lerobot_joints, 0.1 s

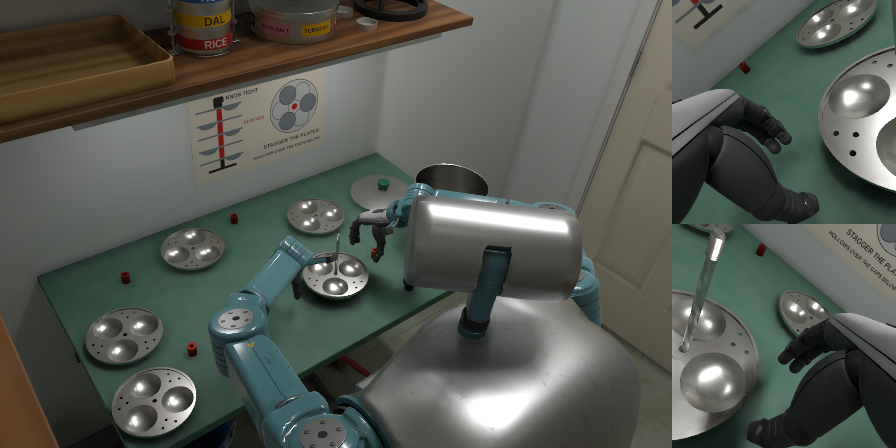R joints 77 54 -77 88 59 -49 42, 620 -299 68, 1 13 -99, 100 2 1, 67, tips 15 7 124, 21 89 126, 4 90 125. L joints 84 -3 -91 53 50 -51 64, 639 -85 45, -2 -17 -98, -99 15 0, 57, tips 15 -11 124, 21 -82 126, 4 -82 125. Torso joints 249. Base. Camera -206 500 1042, 60 -51 -62, -61 -79 6
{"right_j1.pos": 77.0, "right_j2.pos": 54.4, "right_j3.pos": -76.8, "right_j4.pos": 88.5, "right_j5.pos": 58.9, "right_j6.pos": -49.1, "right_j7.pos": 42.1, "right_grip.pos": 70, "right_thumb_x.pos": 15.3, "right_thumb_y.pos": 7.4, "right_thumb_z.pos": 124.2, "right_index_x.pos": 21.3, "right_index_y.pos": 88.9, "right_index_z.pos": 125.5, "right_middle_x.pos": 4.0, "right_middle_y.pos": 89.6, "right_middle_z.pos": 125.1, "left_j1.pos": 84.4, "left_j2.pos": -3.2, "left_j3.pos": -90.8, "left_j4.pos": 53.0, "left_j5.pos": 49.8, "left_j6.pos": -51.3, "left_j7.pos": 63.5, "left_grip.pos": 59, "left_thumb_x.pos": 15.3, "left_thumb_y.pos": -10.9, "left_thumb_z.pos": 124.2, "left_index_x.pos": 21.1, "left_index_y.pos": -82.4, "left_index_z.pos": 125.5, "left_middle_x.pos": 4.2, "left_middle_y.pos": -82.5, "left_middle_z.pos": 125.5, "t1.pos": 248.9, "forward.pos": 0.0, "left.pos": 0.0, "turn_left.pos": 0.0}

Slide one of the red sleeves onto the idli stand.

{"right_j1.pos": 81.3, "right_j2.pos": 57.7, "right_j3.pos": -75.2, "right_j4.pos": 91.3, "right_j5.pos": 65.2, "right_j6.pos": -53.7, "right_j7.pos": 32.8, "right_grip.pos": 69, "right_thumb_x.pos": 15.3, "right_thumb_y.pos": 4.4, "right_thumb_z.pos": 124.2, "right_index_x.pos": 21.3, "right_index_y.pos": 89.9, "right_index_z.pos": 125.5, "right_middle_x.pos": 4.0, "right_middle_y.pos": 87.8, "right_middle_z.pos": 125.1, "left_j1.pos": 83.6, "left_j2.pos": 8.4, "left_j3.pos": -88.6, "left_j4.pos": 64.6, "left_j5.pos": 51.9, "left_j6.pos": -50.0, "left_j7.pos": 60.6, "left_grip.pos": 40, "left_thumb_x.pos": 15.3, "left_thumb_y.pos": -21.8, "left_thumb_z.pos": 124.2, "left_index_x.pos": 21.1, "left_index_y.pos": -71.4, "left_index_z.pos": 125.5, "left_middle_x.pos": 4.2, "left_middle_y.pos": -71.5, "left_middle_z.pos": 125.5, "t1.pos": 248.8, "forward.pos": 0.0, "left.pos": -0.1, "turn_left.pos": 0.0}
